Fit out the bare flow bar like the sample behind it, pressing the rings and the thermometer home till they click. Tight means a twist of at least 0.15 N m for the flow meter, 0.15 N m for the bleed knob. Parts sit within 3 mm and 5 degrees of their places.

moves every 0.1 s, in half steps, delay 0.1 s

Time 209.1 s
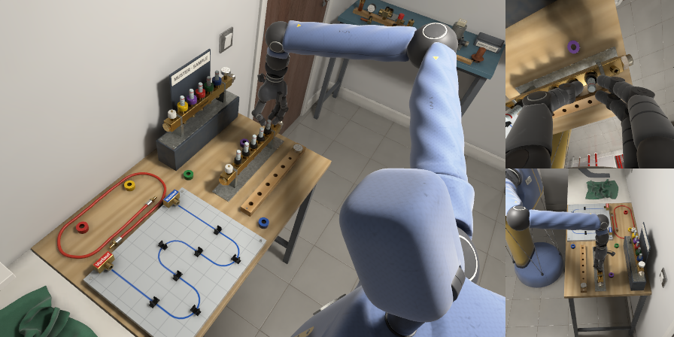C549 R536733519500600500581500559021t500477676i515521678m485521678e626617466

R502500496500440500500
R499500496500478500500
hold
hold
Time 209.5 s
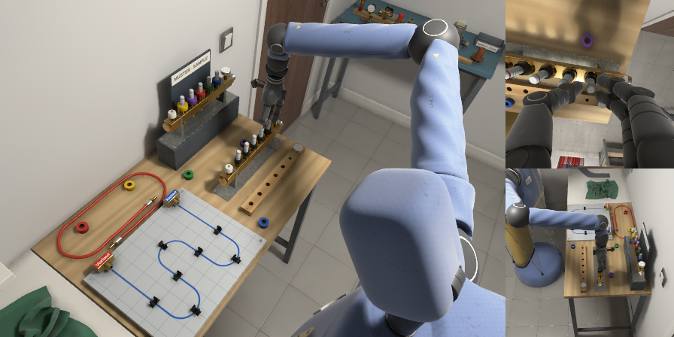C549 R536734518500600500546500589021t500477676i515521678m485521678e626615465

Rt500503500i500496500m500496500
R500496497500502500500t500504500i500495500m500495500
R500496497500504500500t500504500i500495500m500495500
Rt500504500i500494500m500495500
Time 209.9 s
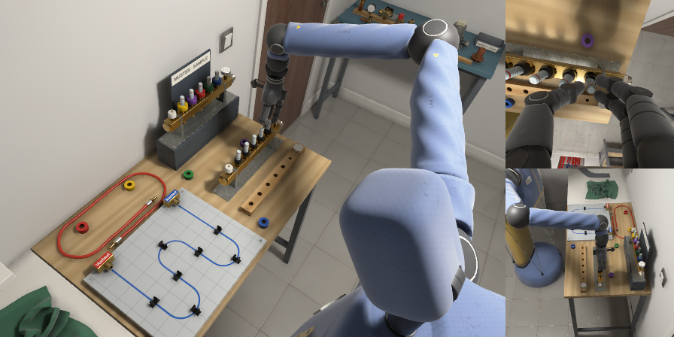C549 R536734518500600500547500588016t500480676i515519678m485518678e626615465

R499496496500502500500t500504500i500494500m500495500
R499496496500504500500t500504500i500494500m500495500
R500496497500506500500t500504500i500494500m500494500
R500496497500508500500t500501500i500499499m500499499
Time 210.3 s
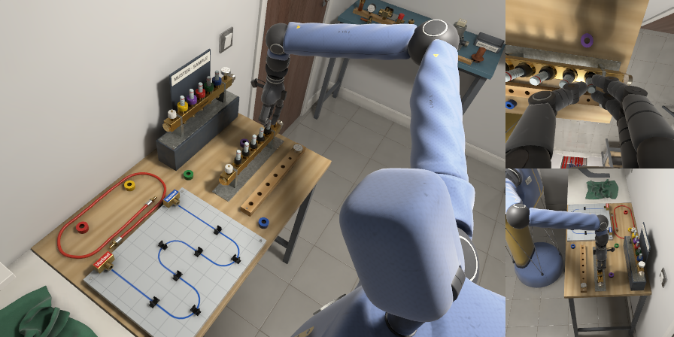C549 R536734518500600500550500587005t500484677i515511679m485513679e626615465

R499496496500512500500t500504498i500497498m500496498
R498496497500522500500t500508496i500494497m500493497
R499496498500546500500t500509496i500493497m500493497
R497496500503568500500t500508497e496514505
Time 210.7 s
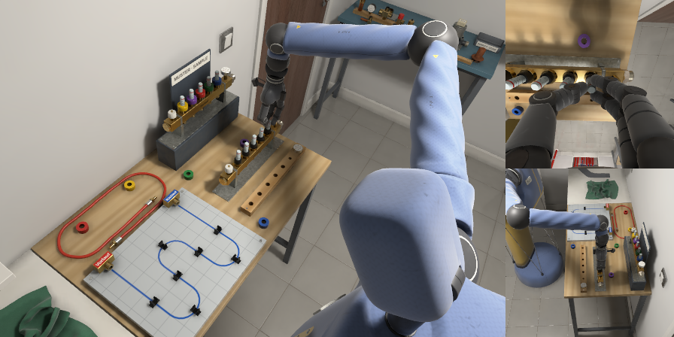C549 R536734518500600500562500579002t500486676i515510678m485512678e626616465

R497496500503586500500t500509496i500494497m500493497
R497496500500594500500t500511495i500492496m500491496
R498496501500598500500t500511495
R498496501502600499500t500511495i500492497m500490496e495520506
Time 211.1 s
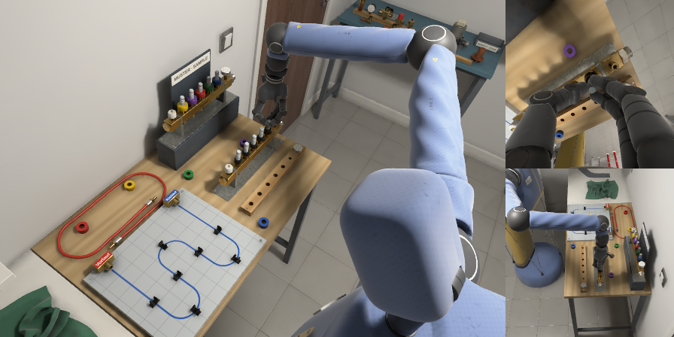C549 R536734519500600500597500525000t500487675i515508677m485511677e627620466

R500494503503600500500
R500494503501598502500
R501496502500598500500e499522506
R501496502500598500500
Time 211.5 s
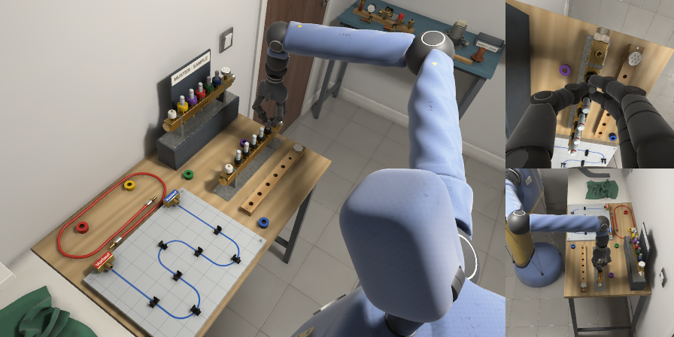C549 R536734520500600500588500452000t500487675i515509677m485511677e628624467

R501496502502598499500e498516504
R503496500502598499500
R503496500503598500500
R502496499501596502500e502516503
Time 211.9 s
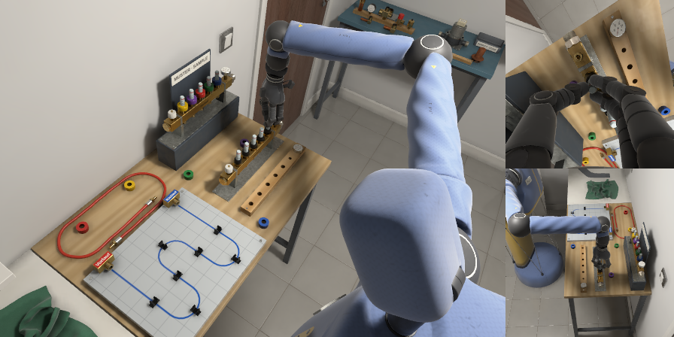C549 R536735520500600500532500405000t500488675i515509677m485511677e628627468

R503494498500596500500
R503496498502596499500
R502496496502594499500
R502496496501594502500e504514502
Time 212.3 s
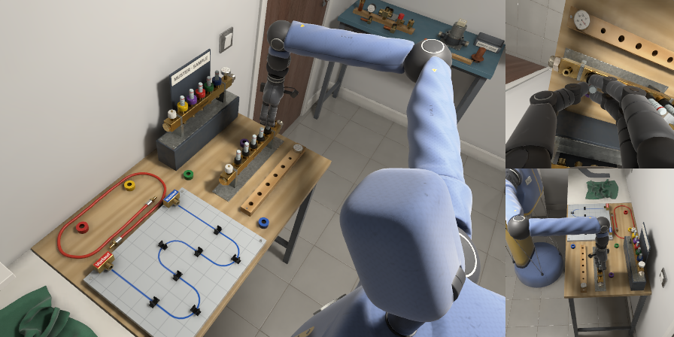C549 R537735520500600500461500408000t500488675i515509677m485510677e630630468

R502496496501594502500
R502496496502594499500
R501496494502594499500e501514502
R501496494500594500500
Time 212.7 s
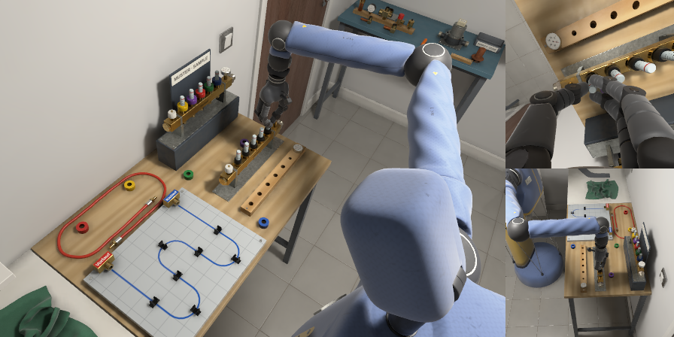C549 R538735520500600500411500455000t500487675i515509677m485510677e631633468

R501496494500594500500
R501496494502594499500e497508502
R498496494502596499500e500500500
R498496494501594502500e500500500
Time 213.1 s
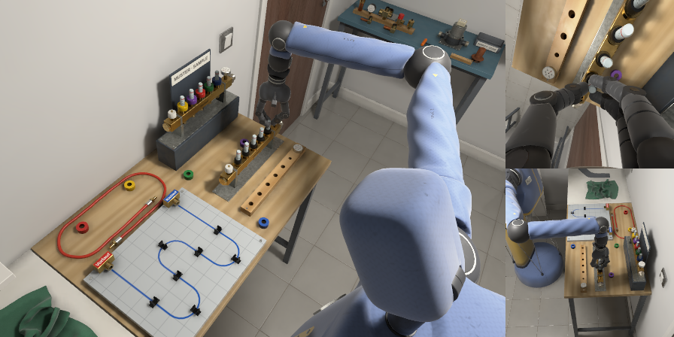C549 R538735519500600500403500525000t500487675i515508677m485510677e632635468

R498496494501594502500
R498496494502594499500e494504502
R498496494500594500500e491496501
R496496495500596500500
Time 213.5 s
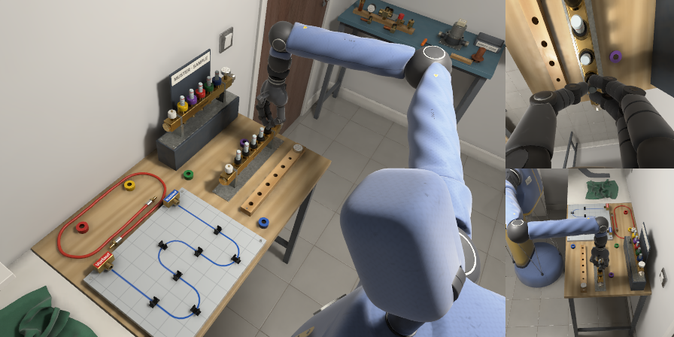C549 R537735518500600500443500582000t500487675i515508677m485510677e632635468

R496496495500594500500e492506503
R498496497502592499500
R498496497502566499500e494504502
R499496496500528500500
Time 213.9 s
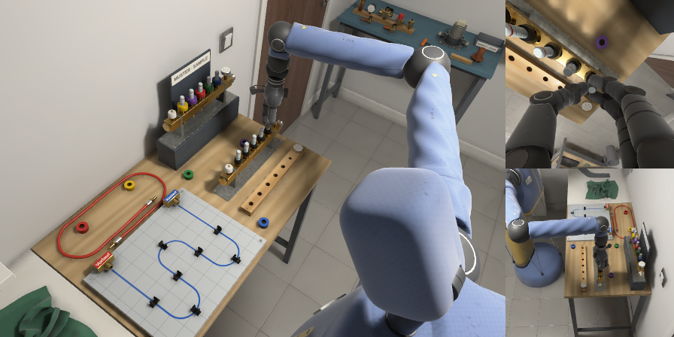C549 R537735518500600500502500600000t500487675i515508677m485510677e631635469

Rt500510496m500492497
R500496497500500500500t500507497i500495498m500495498
Rm500494498
R500496497500498500500t500506497i500497498m500496498
R500494497500496500500t500500499i500503500m500502500e494488499
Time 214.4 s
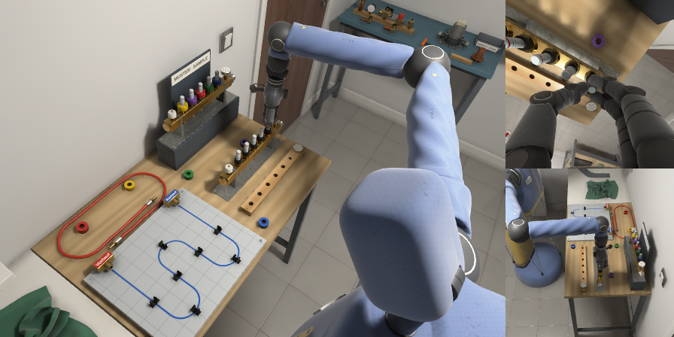C549 R537735518500600500514500599000t500487675i515508677m485510677e631635468

R500494497500490500500t500494501i500509501m500507501
R500494497500480500500t500493501i500510501m500508501
R502494499500454500500i500510501m500509501
R503496498500424500500i500505501m500505500e497494500
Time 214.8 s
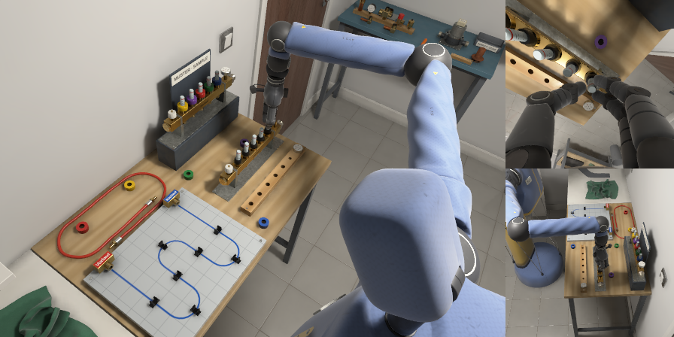C549 R537734518500600500501500600013t500481676i515517678m485516678e631633468

R503498498500410500500i500501500m500501500
R500496497500406500500e494490499
R503498498500404500500
R503496500500404500500i500499500
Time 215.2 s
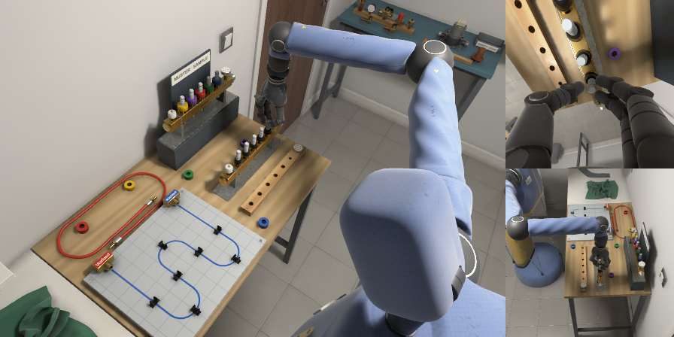C549 R537734518500600500438500579017t500480676i515519678m485519678e631631468

R503496500500406500500e493490500
R500496500500406500500
R500496500500404500500
R500496500500406500500e492488499
